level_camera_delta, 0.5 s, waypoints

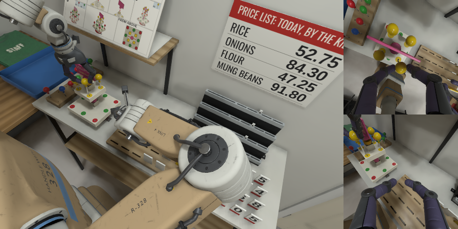R -103 546 459, -20 64 74, 97 0 26, 17, tips 0 -17 146, 0 17 146. L -273 513 549, 12 98 12, 99 -12 0, 21, tips 0 20 145, 0 -18 146. Base. Camera 1617, 9 77 63, 99 -12 0

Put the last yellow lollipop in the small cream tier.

R501500500500500500501t500500500i500500499 L499502501503500497485t500492497i500512496 B500500499
